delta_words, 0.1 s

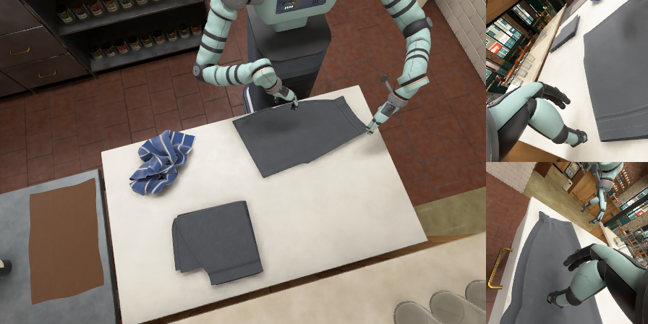R 128 983 530, -1 100 0, 94 0 -35, 52, tips 13 8 105, 18 72 106, 3 72 105. L 455 981 436, 0 100 0, 58 0 81, 53, tips 13 -7 105, 18 -72 105, 3 -72 105. Base. Camera 1943, -4 96 28, 100 4 0

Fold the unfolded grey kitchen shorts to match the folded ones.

R right 36 down 2 away 5 ccw 7 open 1t500499500i500499500 L left 3 down 4 away 2 cw 3 close 5t500497500i500502500m500501500 B500500500
